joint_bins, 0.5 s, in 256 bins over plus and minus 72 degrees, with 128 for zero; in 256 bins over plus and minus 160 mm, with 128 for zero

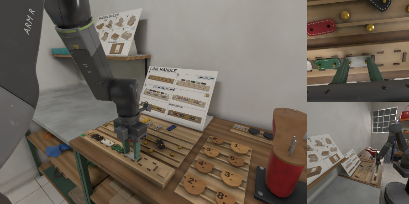R joints -1 42 108 0 31 28, 452 -58 35, 0 0 -100, -46 -89 0, 38. Torso joints 461. Base. Camera 42 -203 381, 93 15 -35, 15 -99 -1

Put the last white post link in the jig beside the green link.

128 128 128 128 128 127 122 128 128 128 128
